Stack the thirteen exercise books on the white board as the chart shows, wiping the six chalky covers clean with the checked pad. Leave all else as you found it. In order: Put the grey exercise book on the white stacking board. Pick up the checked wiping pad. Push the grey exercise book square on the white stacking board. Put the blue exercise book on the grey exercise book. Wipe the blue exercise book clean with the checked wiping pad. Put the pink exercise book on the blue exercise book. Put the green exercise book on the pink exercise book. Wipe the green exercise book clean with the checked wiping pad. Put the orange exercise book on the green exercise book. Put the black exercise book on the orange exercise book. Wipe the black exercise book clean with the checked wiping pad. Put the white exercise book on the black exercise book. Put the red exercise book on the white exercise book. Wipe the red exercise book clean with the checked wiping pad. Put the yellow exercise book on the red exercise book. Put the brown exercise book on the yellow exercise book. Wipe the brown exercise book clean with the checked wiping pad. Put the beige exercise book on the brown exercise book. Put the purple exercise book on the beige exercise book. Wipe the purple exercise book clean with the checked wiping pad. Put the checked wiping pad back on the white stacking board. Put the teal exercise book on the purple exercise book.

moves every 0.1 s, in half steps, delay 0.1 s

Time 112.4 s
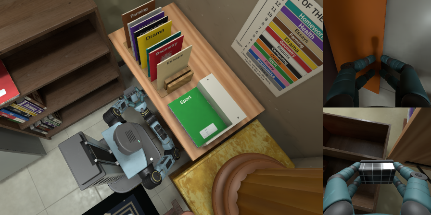C572 R463780363446443562583479552067t519458632i519541632m481541632r481458632e531849275 L523926428531593521423537449010t519515630i519488630m481487630r481513630e444855377

Ri498469495m499469494r499531494 Li500499501m500499501r500502501
Ri498469494m499469494r499531494 Lt500501501
Ri498469494m499469494r499531494
Ri498469495m499469494r499531494 Lm500499500
Ri498469495m499469494r499531494
Ri498469495m499469494r499531494 L499496496t500503500i500496500m500496500r500504500
Ri498469494m499469494r499531494 L500492492t500508500i500490501m500491501r500510501
Ri498469494m499469494r499531494 L509488486t500511500i500486501m500487501r500513501
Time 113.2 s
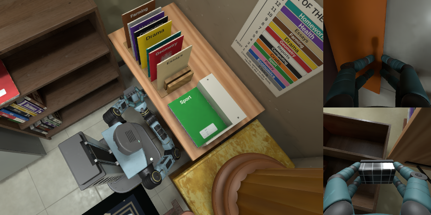C572 R463780363446443562582479552067t519458632i519541632m481541632r481458632e531849275 L524926428531593521423538449015t519517631i519485631m481484631r481515630e444855377

Ri498469494m499469494r499531494 L514486483t500509500i500488500m500489500r500511500
Ri498469495m499469494r499531494 L516490482r500507500
Ri498469495m499469494r499531494 L515496486
Ri498469494m499469494r499531494 L509502490
Ri498469494m499469494r499531494 L508506496
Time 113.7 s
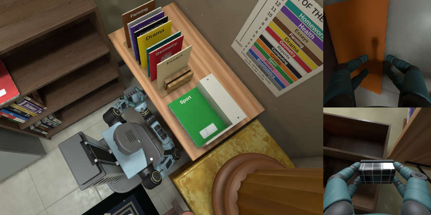C572 R463780363446443562582479552067t519458632i519541632m481541632r481458632e531849275 L526924425531593521423538449039t519528631i519472631m481472631r481528631e445856376

Ri498469494m499469494r499531494 L508504500
Ri498469495m499469494r499531494 L511502505
Ri498469495m499469494r499531494 L514502509
Ri498469494m499469494r499531494 L516502509
Ri498469494m499469494r499531494 L516502509
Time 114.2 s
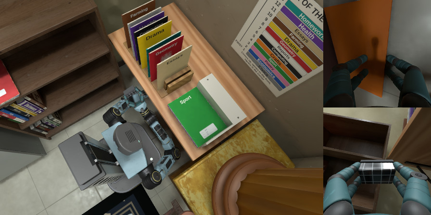C572 R463780363446443562582479552067t519458632i519541632m481541632r481458632e531849275 L528925426531593521423537449040t519528631i519472631m481472631r481528631e447855376

Ri498469494m499469494r499531494 L514502509
Ri498469495m499469494r499531494 L512502508
Ri498469495m499469494r499531494
Ri498469494m499469494r499531494 L507504504t500497500i500503500m500504500r500496500
Ri498469494m499469494r499531494 Lt500493499i500509498m500509498r500490498
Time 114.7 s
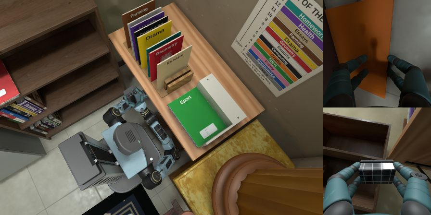C572 R463780363446443562582479552067t519458632i519541632m481541632r481458632e531849275 L531924427531593520422537449042t519530631i519472631m481472631r481531631e451853376

Ri498469494m499469494r499531494 L503504503
Ri498469495m499469494r499531494
Ri498469495m499469494r499531494
Ri498469494m499469494r499531494 Lt500496499i500499500m500499500r500493499
Ri498469494m499469494r499531494 L503500503506500494500t500497500i500496501m500496501r500496500
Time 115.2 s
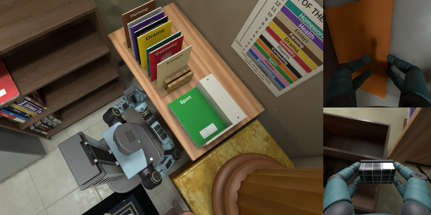C572 R463780363446443562582479552067t519458632i519541632m481541632r481458632e531849275 L530925427530593520422536449032t519529631i519480629m481480629r481529630e452853376

Ri498469494m499469494r499531494 L502498501511500485500t500498500i500495501m500495501r500497500
Ri498469495m499469494r499531494 L498498499518500474500t500498500i500495501r500498500
Ri498469495m499469494r499531494 L496496499522500469500i500498501r500496500
Ri498469494m499469494r499531494 L495498496523500467500t500495500i500502500m500502500r500492500
Ri498469494m499469494r499531494 L495498496520502469500t500493499i500505499m500505499r500490499
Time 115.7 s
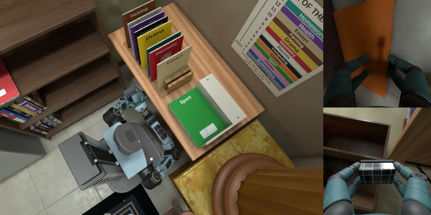C572 R463780363446443562582479552067t519458632i519541632m481541632r481458632e532848275 L530924427542586529428551453038t519530631i519476630m481476630r481530631e442857375

Ri498469494m499469494r499531494 L497494497518502470500i500506499r500489499
Ri498469495m499469494r499531494 L499490497516502476500t500493499m500504499
Ri498469495m499469494r499531494 L500484500512500481500t500495500i500500501m500499500r500493499
Ri498469494m499469494r499531494 L502480501t500498501i500497501m500497501r500495500
Ri498469494m499469494r499531494 L501478503507500490500i500497501m500498501
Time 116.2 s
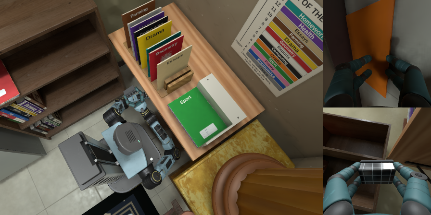C572 R463780363446443562582479552067t519458632i519541632m481541632r481458632e532849275 L529922426553577535436564458030t519527631i519480630m481480629r481527631e434860373

Ri498469494m499469494r499531494 L503474503507500492500m500498501r500497500
Ri498469494m499469494r499531494 L504474501507500492500t500497499i500498500
Ri498469494m499469494r499531494 L503474503t500497499i500498500m500498500r500496499
Ri498469495m499469494r499531494 L503474503504500493500r500497499
Ri498469495m499469494r499531494 L503478503t500498500m500498501e496494507
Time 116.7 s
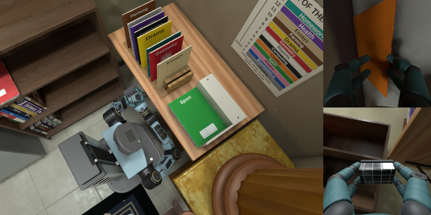C572 R463780363446443562582479552067t519458632i519541632m481541632r481458632e531849275 L529918426557573538439568460035t519528631i519477630m481477630r481529631e431861372

Ri498469494m499469494r499531494 L503482503i500499501
Ri498469494m499469494r499531494 Lr500497500
Ri498469494m499469494r499531494 Li500499500
Ri498469494m499469494r499531494
Ri498469494m499469494r499531494
Ri498469494m499469494r499531494
Ri498469494m499469494r499531494 L504496501
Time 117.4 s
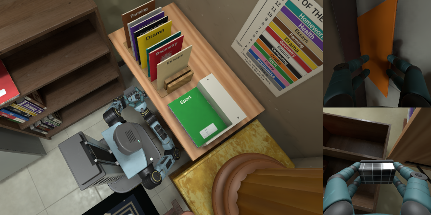C572 R463780363446443562582479552067t519458632i519541632m481541632r481458632e532848275 L529916426558572538439569460038t519529631i519475631m481475631r481530631e430860373

Ri498469494m499469494r499531494 L504492501503500497500
Ri498469494m499469494r499531494 L504488501504500493500
Ri498469494m499469494r499531494 L503478503507500490500
Ri498469494m499469494r499531494 L503470503509500486500
Ri498469494m499469494r499531494 L505464504511500485500
Ri498469494m499469494r499531494 L505458504512500481500
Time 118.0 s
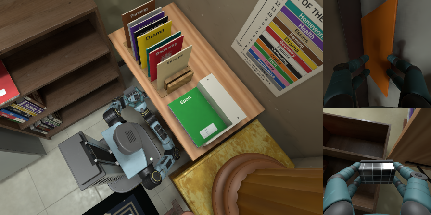C572 R463780363446443562582479552067t519458632i519541632m481541632r481458632e532848275 L529912426561569540443573462038t519530631i519475631m481475631r481530631e428860373

Ri498469494m499469494r499531494 L507456504515500479500
Ri498469494m499469494r499531494 L508452507515500478500t500498500i500497501m500497500r500497500
Ri498469494m499469494r499531494 L512454508515500478500
Ri498469494m499469494r499531494 L514454509515500478500
Ri498469494m499469494r499531494 L516456509515500478500
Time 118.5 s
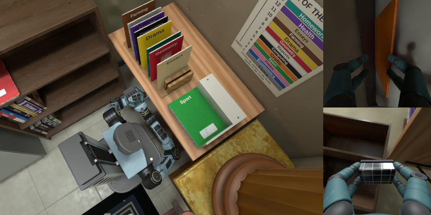C572 R463780363446443562582479552067t519458632i519541632m481541632r481458632e532848275 L531903427569556546453583470040t519529631i519473632m481473631r481530631e423862370

Ri498469494m499469494r499531494 L517458512516500476500
Ri498469494m499469494r499531494 L517460512516500476500
Ri498469494m499469494r499531494 L519464512515500478500
Ri498469494m499469494r499531494 L519466512515500479500
Ri498469494m499469494r499531494 L517472512512500481500
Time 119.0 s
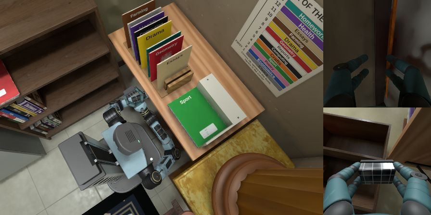C572 R463780363446443562582479552067t519458632i519541632m481541632r481458632e532848275 L533895429576542550465591477037t519526631i519473632m481473631r481527631e423863368

Ri498469494m499469494r499531494 L516476509512500483500
Ri498469494m499469494r499531494 L514482509509500486500
Ri498469494m499469494r499531494 L511488505
Ri498469494m499469494r499531494 L507494504504500495500
Ri498469494m499469494r499531494 L504498501
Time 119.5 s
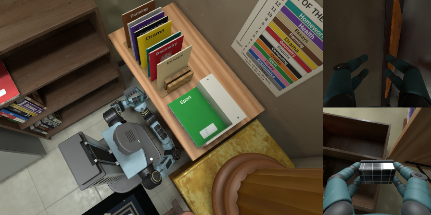C572 R463780363446443562582479552067t519458632i519541632m481541632r481458632e532848275 L536890431579532552473595482037t519526631i519473632m481473631r481526631e425865366

Ri498469494m499469494r499531494
Ri498469494m499469494r499531494
Ri498469494m499469494r499531494
Ri498469494m499469494r499531494 L502498501501500496500
Ri498469494m499469494r499531494 L503496503504500493500
Ri498469494m499469494r499531494 L507492504508500488500i500500499
Ri498469494m499469494r499531494 L509488505511500485500
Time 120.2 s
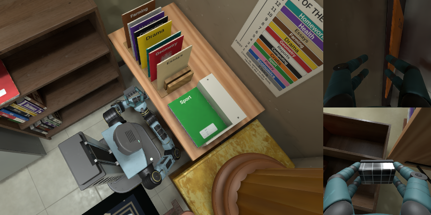C572 R463780363446443562582479552067t519458632i519541632m481541632r481458632e532848275 L536890431580530552475595484037t519526631i519473632m481473631r481526631e426865365

Ri498469494m499469494r499531494 L511488505514500481500
Ri498469494m499469494r499531494 L513486506515500479500
Ri498469494m499469494r499531494 L512486508515500478500
Ri498469494m499469494r499531494 L512486508515500478500
Ri498469494m499469494r499531494 L512488508515500478500
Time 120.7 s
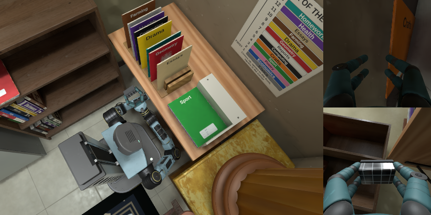C572 R463780363446443562582479552067t519458632i519541632m481541632r481458632e532848275 L538887432583515554487599492036t519526631i519473631m481473631r481526631e430868361

Ri498469494m499469494r499531494 L510490507512500481500
Ri498469494m499469494r499531494 L509492505509500484500
Ri498469494m499469494r499531494
Ri498469494m499469494r499531494
Ri498469494m499469494r499531494
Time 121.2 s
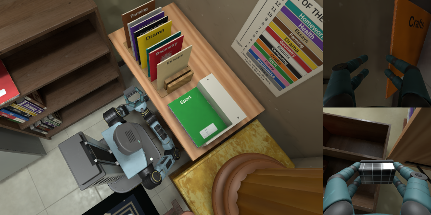C572 R463780363446443562582479552067t519458632i519541632m481541632r481458632e531848275 L540885434584501555499600499037t519526631i519473631m481473631r481526631e435869358

Ri498469494m499469494r499531494
Ri498469494m499469494r499531494
Ri498469494m499469494r499531494
Ri498469494m499469494r499531494 L502498501504500495500
Ri498469494m499469494r499531494 L504498501507500490500
Ri498469494m499469494r499531494 L505498504511500485500
Ri498469494m499469494r499531494 L505500504514500481500
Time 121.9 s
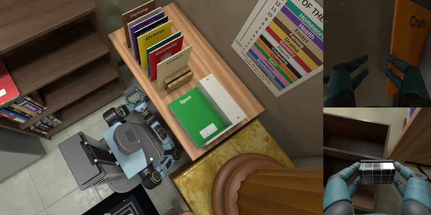C572 R463780363446443562582479552067t519458632i519541632m481541632r481458632e532848275 L541884434584497555502600501037t519526631i519473631m481473631r481526631e436869358

Ri498469494m499469494r499531494 L507500504515500479500
Ri498469494m499469494r499531494 L507500504515500478500
Ri498469494m499469494r499531494 L508500502515500479500
Ri498469494m499469494r499531494 L506500502512500481500
Ri498469494m499469494r499531494
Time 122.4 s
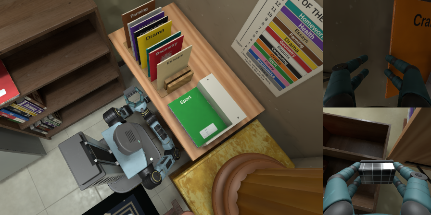C572 R463780363446443562582479552067t519458632i519541632m481541632r481458632e531848275 L542884435582480553516598511036t519525631i519473631m481473631r481525631e443868357

Ri498469494m499469494r499531494
Ri498469494m499469494r499531494
Ri498469494m499469494r499531494
Ri498469494m499469494r499531494 Li500499501m500499500r500502500
Ri498469494m499469494r499531494
Ri498469494m499469494r499531494 Li500499500
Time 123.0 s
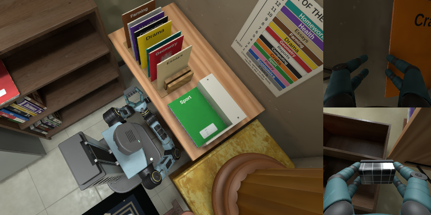C572 R463780363446443562582479552067t519458632i519541632m481541632r481458632e531848275 L543884435581474553521597514039t519527631i519472631m481472631r481527631e447866358

Ri498469494m499469494r499531494
Ri498469494m499469494r499531494 L500496500
Ri498469494m499469494r499531494
Ri498469494m499469494r499531494
Ri498469494m499469494r499531494
Ri498469494m499469494r499531494
Ri498469494m499469494r499531494
Ri498469494m499469494r499531494
Ri498469494m499469494r499531494 L501498498499500502500
Ri498469494m499469494r499531494 L502502501496500505500
Ri498469494m499469494r499531494 L504506501492498512500
Ri498469494m499469494r499531494 L504512501487498521500
Ri498469494m499469494r499531494 L504514501483500528500
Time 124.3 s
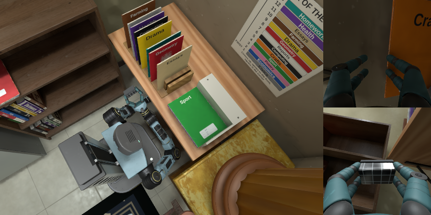C572 R463780363446443562582479552067t519458632i519541632m481541632r481458632e531848275 L543884435582478553519597512039t519527631i519472631m481472631r481528631e446867358

Ri498469494m499469494r499531494 L502518501479500535500
Ri498469494m499469494r499531494 L499518502476500539500
Ri498469494m499469494r499531494 L498518499473500540500
Ri498469494m499469494r499531494 L497514497473500540500
Ri498469494m499469494r499531494 L497514497472500542500
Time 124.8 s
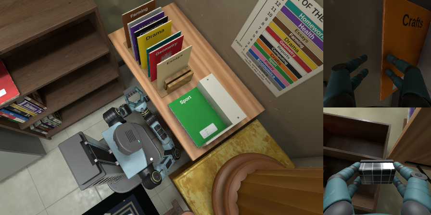C572 R463780363446443562582479552067t519458632i519541632m481541632r481458632e532848275 L544889436583505555496600498039t519528631i519472631m481472631r481528631e439867360

Ri498469494m499469494r499531494 L495514494472500542500
Ri498469494m499469494r499531494 L495514496472500542500
Ri498469494m499469494r499531494 L495514494472500542500t499501499
Ri498469494m499469494r499531494 L495516496472500544500
Ri498469494m499469494r499531494 L495516496472500542500
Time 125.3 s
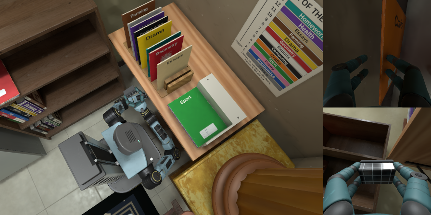C572 R463780363446443562582479552067t519458632i519541632m481541632r481458632e531848275 L543893435576541550466591477040t519528631i519472631m481472631r481528631e433859374

Ri498469494m499469494r499531494 L495516496472502542500
Ri498469494m499469494r499531494 L497514497476502539500
Ri498469494m499469494r499531494 L497512497477502535500t501499501
Ri498469494m499469494r499531494 L497510497480500530500
Ri498469494m499469494r499531494 L496506499484500524500
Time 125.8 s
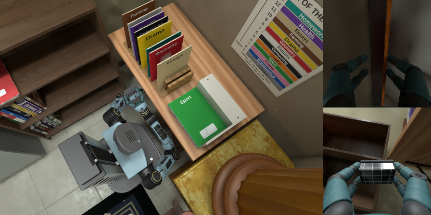C572 R463780363446443562583479552067t519458632i519541632m481541632r481458632e531848275 L542897434562566541445575464040t518529631i519472631m481472631r481528631e438853380

Ri498469494m499469494r499531494 L496502499488500517500
Ri498469494m499469494r499531494 L496498499493500510500
Ri498469494m499469494r499531494 L498498499
Ri498469494m499469494r499531494 Lt499500499
Ri498469494m499469494r499531494 Lt500494499i500505500m500505500r500495500
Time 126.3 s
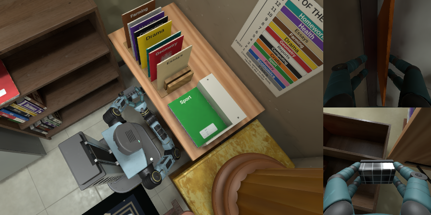C572 R463780363446443562582479552067t519458632i519541632m481541632r481458632e531848275 L541898434554576536436565458040t519528632i519472631m481472631r481528631e442850382

Ri498469494m499469494r499531494
Ri498469494m499469494r499531494 Lt500501500m500505500r500495500
Ri498469494m499469494r499531494 Lt500503500i500504500m500505500r500495500
Ri498469494m499469494r499531494 Li500504500m500505500r500495500
Ri498469494m499469494r499531494 Li500504500m500505500r500500499
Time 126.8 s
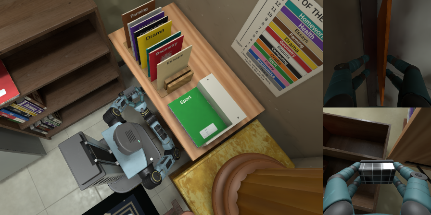C572 R463780363446443562582479552067t519458632i519541632m481541632r481458632e531848275 L541898434554576535436564458034t519527631i519477631m481477631r481524631e442850382

Ri498469494m499469494r499531494 Li500504500m500505500r500501500
Ri498469494m499469494r499531494 Li500504500m500505500
Ri498469494m499469494r499531494 Li500504500m500505500
Ri498469494m499469494r499531494 Li500504500m500505500
Ri498469494m499469494r499531494 Li500504500m500505500
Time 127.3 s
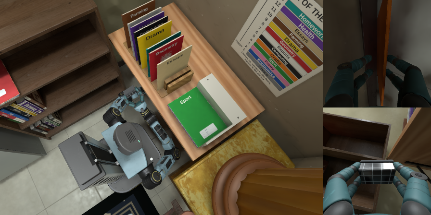C572 R463780363446443562582479552067t519458632i519541632m481541632r481458632e531848275 L541898434554576536436564458029t519528631i519482631m481484631r481524631e442850382

Ri498469494m499469494r499531494 Li500504500m500505500
Ri498469494m499469494r499531494 Li500504500m500505499
Ri498469494m499469494r499531494 Li500499500m500505499
Ri498469494m499469494r499531494 Lm500505500
Ri498469494m499469494r499531494 Li500497500
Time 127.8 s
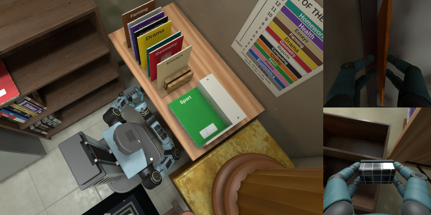C572 R463780363446443562582479552067t519458632i519541632m481541632r481458632e531848275 L541898434554576536436564458025t519528631i519487631m481492631r481524632e442850382

Ri498469494m499469494r499531494 Lt500498500i500504499m500502499r500495499
Ri498469494m499469494r499531494 Lt500488497i500518493m500514492r500481494
Ri498469494m499469494r499531494 Lt500480493i500529484m500525483r500469486
Ri498469494m499469494r499531494 Lt500479492i500529482m500526481r500468483
Ri498469494m499469494r499531494 Lt500487495i500518488
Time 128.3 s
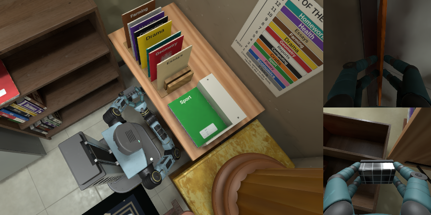C572 R463780363446443562582479552067t519458632i519541632m481541632r481458632e531848275 L541898434554577535436564458001t519517628i519500625m481500628r481516629e442850382

Ri498469494m499469494r499531494 Li500516490
Ri498469494m499469494r499531494
Ri498469494m499469494r499531494
Ri498469494m499469494r499531494
Ri498469494m499469494r499531494
Ri498469494m499469494r499531494
Ri498469494m499469494r499531494
Ri498469494m499469494r499531494
Ri498469494m499469494r499531494
Ri498469494m499469494r499531494
Ri498469494m499469494r499531494
Ri498469494m499469494r499531494
Ri498469494m499469494r499531494
Ri498469494m499469494r499531494
Ri498469494m499469494r499531494
Ri498469494m499469494r499531494
Ri498469494m499469494r499531494
Ri498469494m499469494r499531494
Ri498469494m499469494r499531494
Ri498469494m499469494r499531494
Ri498469494m499469494r499531494
Ri498469494m499469494r499531494 L499496497
Ri498469494m499469494r499531494 L495490494e494496506
Ri498469494m499469494r499531494 L490482493
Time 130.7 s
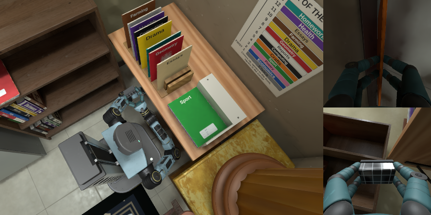C572 R463780363446443562582479552067t519458632i519541632m481541632r481458632e531848275 L541898434554577535436564458000t519516628i519500625m481500627r481516629e442850382

Ri498469494m499469494r499531494 L485474489
Ri498469494m499469494r499531494 L481468486
Ri498469494m499469494r499531494 L481466481499500502500
Ri498469494m499469494r499531494 L481466473
Ri498469494m499469494r499531494 L484468457496504507500
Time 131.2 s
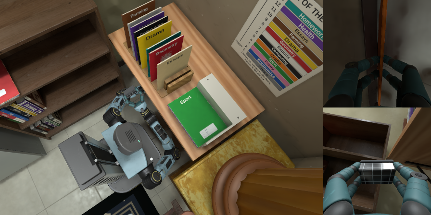C572 R463780363446443562582479552067t519458632i519541632m481541632r481458632e531849275 L538893432553577535436564458000t519516628i519500626m481500627r481516629e438849384

Ri498469494m499469494r499531494 L488472438493506510500
Ri498469494m499469494r499531494 L492474418491508516500
Ri498469494m499469494r499531494 L493474400488508519500i500515490m500524482
Ri498469494m499469494r499531494 L494474391487510521500
Ri498469494m499469494r499531494 L493474387487510521500
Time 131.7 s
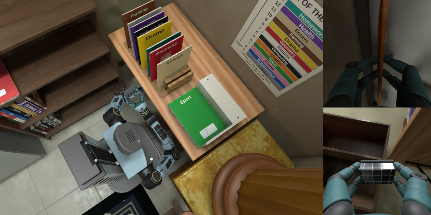C572 R463780363446443562582479552067t519458632i519541632m481541632r481458632e531849275 L535888417547583529429556457000t519516628i519500626m481500627r481516629e435849385

Ri498469494m499469494r499531494 L489476388487510521500
Ri498469494m499469494r499531494 L482476388487512523500
Ri498469494m499469494r499531494 L473478391487512523500
Ri498469494m499469494r499531494 L462478394489514524500
Ri498469494m499469494r499531494 L449480401489514524500
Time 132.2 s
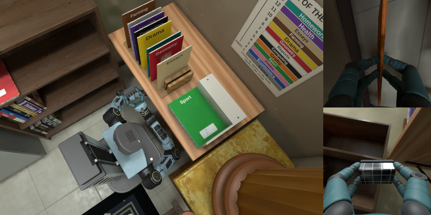C572 R463780363446443562582479552067t519458632i519541632m481541632r481458632e531849275 L532883395536591519418541459000t519516628i519500626m481500627r481516629e437849384

Ri498469494m499469494r499531494 L440482404489514524500
Ri498469494m499469494r499531494 L431484412489514522500
Ri498469494m499469494r499531494 L427486417492514520500
Ri498469494m499469494r499531494 L431488426492512519500
Ri498469494m499469494r499531494 L438490437493510517500
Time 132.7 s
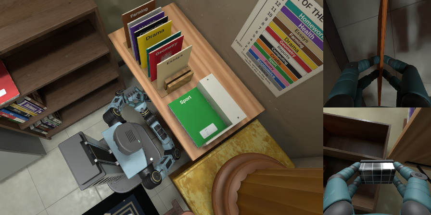C572 R463780363446443562582479552067t519458632i519541632m481541632r481458632e532848275 L517880375523597509409524466000t519516628i519500626m481500627r481516629e434850383

Ri498469494m499469494r499531494 L452492452494508513500e486494506
Ri498469494m499469494r499531494 L466494467497506510500e491488510
Ri498469494m499469494r499531494 L481496480e495488509
Ri498469494m499469494r499531494 L491498489499502504500
Ri498469494m499469494r499531494
